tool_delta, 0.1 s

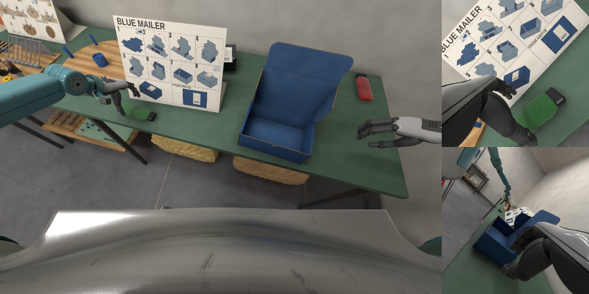R 432 413 234, -32 93 20, -82 -38 43, 33, tips 15 23 124, 21 71 125, 4 71 125. L -367 500 453, 0 100 0, -30 0 -95, 88, tips 15 5 124, 21 -99 125, 4 -98 125. Base. Head 0 63. Camera 1368, 0 89 45, 100 0 0

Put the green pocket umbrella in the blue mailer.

R500500500500500500501t500500500i500500500m500500500 L501499519500500498501t500500500i500500500m500500500 B500500500 E500500
